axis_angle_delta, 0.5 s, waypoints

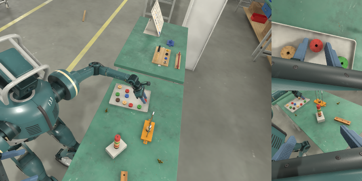R 303 -199 354, 29 81 -50, 95 -31 4, 110. L 416 611 23, 51 18 -84, 33 -94 0, 41. Base. Camera 683 -264 1045, -26 64 -72, 86 50 14

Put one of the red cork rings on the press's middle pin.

right position: 0.0 0.0 0.0
left position: 0.0 0.1 -0.1; rotation: 0.57 -0.80 -0.22 0.6; gripper: 0.1
base: 0.0 0.0 0.0
